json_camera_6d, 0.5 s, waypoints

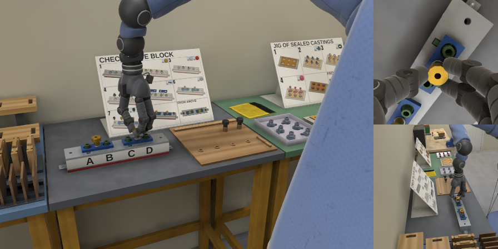R -160 10 1057, -1 92 40, 79 25 -56, 15, tips 0 -20 177, 15 18 178, -15 17 177. Camera 520, 0 -92 -39
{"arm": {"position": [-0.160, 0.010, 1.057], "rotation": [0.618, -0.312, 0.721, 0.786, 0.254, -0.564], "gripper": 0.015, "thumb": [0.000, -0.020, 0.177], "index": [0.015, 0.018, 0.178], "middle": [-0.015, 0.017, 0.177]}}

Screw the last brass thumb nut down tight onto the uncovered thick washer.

{"arm": {"position": [-0.156, 0.011, 1.056], "rotation": [0.995, 0.044, -0.093, -0.103, 0.400, -0.911], "gripper": 0.000, "thumb": [0.000, -0.008, 0.172], "index": [0.015, 0.013, 0.176], "middle": [-0.015, 0.011, 0.175]}}
